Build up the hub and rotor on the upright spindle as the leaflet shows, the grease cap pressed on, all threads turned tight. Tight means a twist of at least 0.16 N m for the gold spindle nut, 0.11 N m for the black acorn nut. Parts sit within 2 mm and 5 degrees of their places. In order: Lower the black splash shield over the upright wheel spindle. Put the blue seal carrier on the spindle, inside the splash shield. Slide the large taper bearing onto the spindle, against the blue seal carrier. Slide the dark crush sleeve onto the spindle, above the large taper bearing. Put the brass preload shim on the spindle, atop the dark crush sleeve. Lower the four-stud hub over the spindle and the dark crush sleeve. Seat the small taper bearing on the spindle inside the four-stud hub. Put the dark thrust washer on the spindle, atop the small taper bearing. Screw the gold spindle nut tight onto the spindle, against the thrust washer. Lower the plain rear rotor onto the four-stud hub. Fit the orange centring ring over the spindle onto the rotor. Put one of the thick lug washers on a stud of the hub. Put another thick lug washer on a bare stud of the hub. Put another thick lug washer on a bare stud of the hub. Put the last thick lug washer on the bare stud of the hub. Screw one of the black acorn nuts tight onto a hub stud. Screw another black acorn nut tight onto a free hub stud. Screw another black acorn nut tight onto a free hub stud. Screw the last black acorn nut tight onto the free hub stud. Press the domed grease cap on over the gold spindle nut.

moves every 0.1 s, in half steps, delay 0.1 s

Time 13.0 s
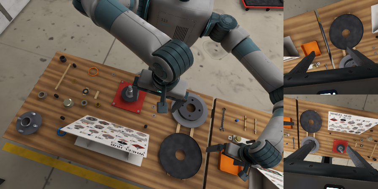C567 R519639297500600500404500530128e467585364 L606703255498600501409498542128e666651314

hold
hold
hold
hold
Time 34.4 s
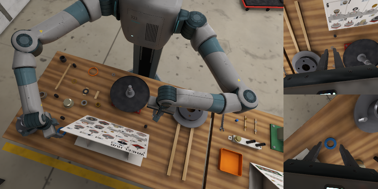C567 R390754293500600500453500588072e381652372 L532714309500600500404500529020e616657311

R502538501
R501530502
R501518502
hold
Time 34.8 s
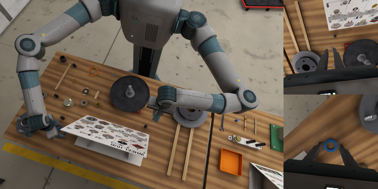C567 R390760293500600500453500588072e382656371 L532714309500600500404500529020e616657311

hold
hold
hold
R501498504500500500460
R501498504500500500460
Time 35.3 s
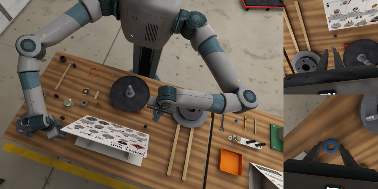C567 R390761293500600500453500588060e382657370 L532714309500600500404500529020e616657311

R501498504500500500460
R501498502500500500490
R501482502500500500490
R501454502500500500490
R501416502
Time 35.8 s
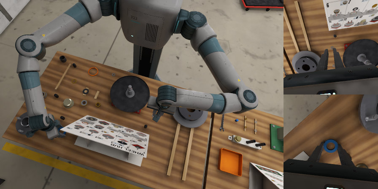C567 R390759293500600500453500588055e382656371 L532714308500600500404500529020e616657311

R501382502
R501360504e489424514
R503348503e494416514
R509346508
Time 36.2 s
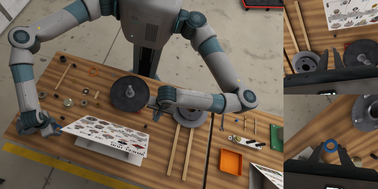C567 R390740293500600500453500588055e379645374 L532714309500600500404500529020e616657311

R519346513
R536354523
R557364535
R580382549
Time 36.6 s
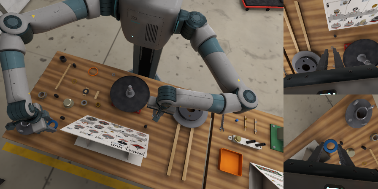C567 R394720295500600500453500588055e378635377 L532714309500600500404500529020e616657311

R600408562e501434523
R615436570
R625462575
R631484580
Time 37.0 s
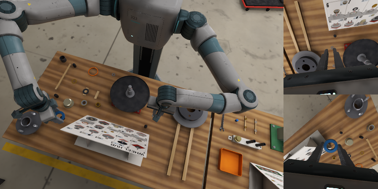C567 R411705305499600500453500588055e377622382 L532714309500600500404500529020e616657311

R633500581
R636510582e519480486
R636514582e528482475
R637514582e534480469
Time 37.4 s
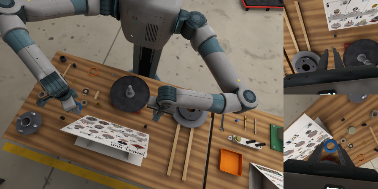C567 R432705317499600500453500588055e380618381 L532714309500600500404500529020e616657311

R636516582e542482460
R635516580e549482454
R633516581e556482450
R633514581
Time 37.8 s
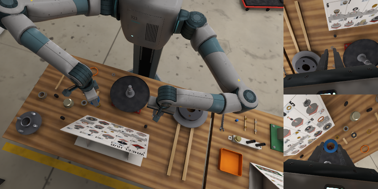C567 R450708327499600500453500588055e384615377 L532714309500600500404500529020e616657311

R634514583
R634514583
R634516583e594488432
R628518578e601488434
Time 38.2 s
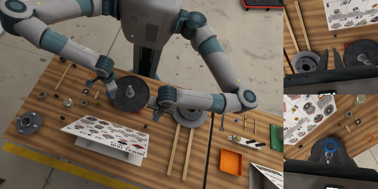C567 R471710339499600500453500588055e395612368 L532714309500600500404500529020e616657311

R620520572e602492438
R603522563e596498446
R581524553e578508455
R555520538
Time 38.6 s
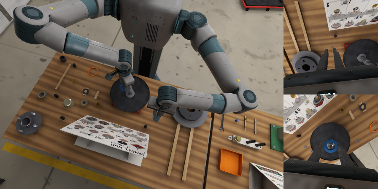C567 R491714351499600500453500588055e415610356 L533714308500600500404500529020e616657311

R530514524
hold
hold
hold
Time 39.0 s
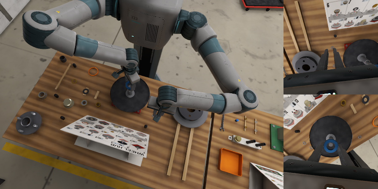C567 R495716353500600500453500588055e419611354 L532714308500600500404500529020e616657311

R501498502
hold
R499506502
R499518502
R497536505
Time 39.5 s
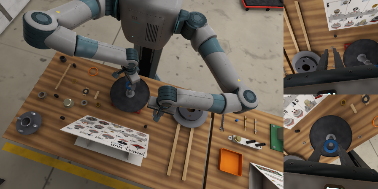C567 R495716353500600500453500588055e419612353 L533714308500600500404500529020e616657311

R497554503
R497560503
R499556502
R499542502e504532486
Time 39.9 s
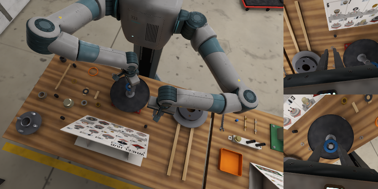C567 R495724353500600501453499588055e420618350 L533714308500600500404500529020e616657311

R499532504e505522490
R499522504
R499516502
R499514502
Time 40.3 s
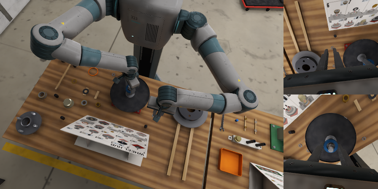C567 R495730354500600500453500588055e421621349 L533714309500600500404500529020e616657311

R499516502
R499528502
R499544502
R499554502
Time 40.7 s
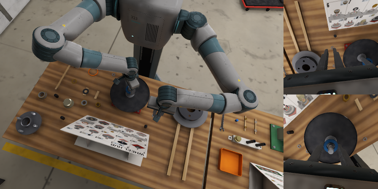C567 R495733354500600500453500588055e422624348 L533714309500600500404500529020e616657311

R499556502
R499548502e509538489
R501538504
R501526502
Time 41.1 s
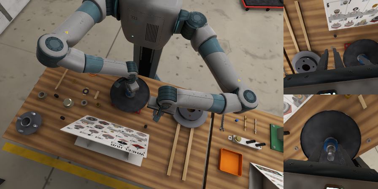C567 R495742353500600500453500588055e423631346 L533714308500600500404500529020e616657311

hold
hold
hold
hold
